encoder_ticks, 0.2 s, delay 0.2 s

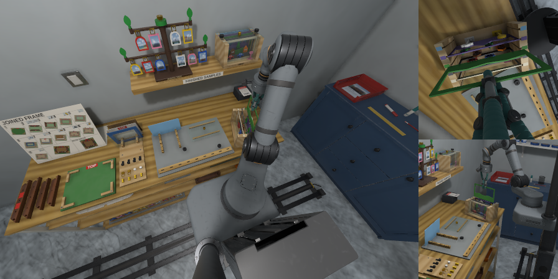R joints 44 -11 26 99 -18 65 27, 486 -309 265, 1 0 -100, -98 -22 0, 7. Torso joints 863. Camera 6 144 863, 51 -18 -84, -34 -94 0
2547,1920,2341,3170,1848,2784,2360,7,863

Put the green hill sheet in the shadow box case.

2544,1920,2348,3188,1855,2750,2371,0,863
